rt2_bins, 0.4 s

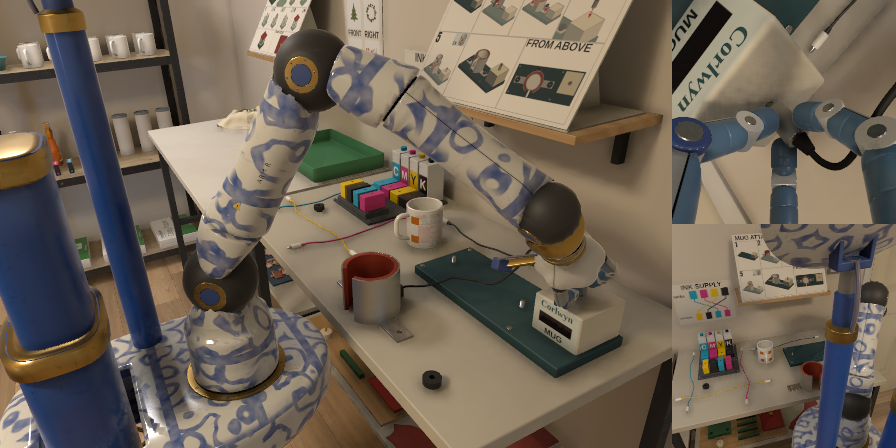R 556 -236 120, 65 23 -72, 69 21 69, 14, tips 0 -12 145, 14 7 146, -14 8 146. Base. Camera -66 -675 561, 39 82 -43, 89 -46 -6

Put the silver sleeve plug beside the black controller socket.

0 128 128 125 128 128 128 254 128 131 126 130 125 129 126 126 129 128 128 128
